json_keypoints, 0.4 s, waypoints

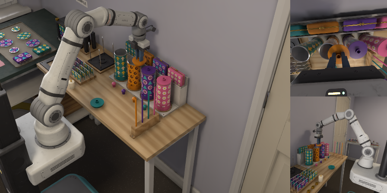R 637 47 228, 0 0 -100, 0 -100 0, 17. Base. Camera -421 -1155 1359, 51 56 -66, 74 -67 0
{"arm": {"points": [636.5, 46.8, 347.9, 637.1, 65.1, 227.9, 637.2, 28.2, 227.9]}, "base": [0.0, 0.0, 0.000]}

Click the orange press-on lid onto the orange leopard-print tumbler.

{"arm": {"points": [635.2, 77.2, 346.4, 635.9, 87.2, 226.4, 636.0, 67.1, 226.4]}}
